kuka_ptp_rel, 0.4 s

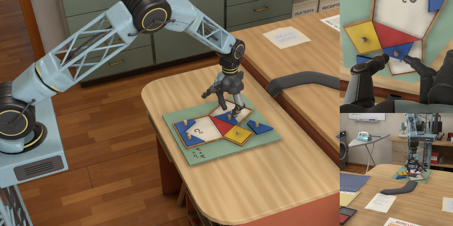R joints 4 57 22 81 -25 47 -79, 834 127 862, 0 0 -100, -27 96 0, 37, tips 0 -31 176, 30 124 157, 0 29 178, -30 125 157. Torso joints 547. Camera 204 -1175 1945, 22 77 -60, 94 -33 -7

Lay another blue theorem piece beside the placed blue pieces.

PTP_REL {A1 -0.24, A2 0.80, A3 -0.26, A4 -0.21, A5 -0.21, A6 -0.61, A7 0.18}
GRIP(25.7)
SET_thumb({thumb_x 0.0, thumb_y 9.0, thumb_z 0.0})
SET_middle({middle_x 0.0, middle_y -6.4, middle_z 0.9})
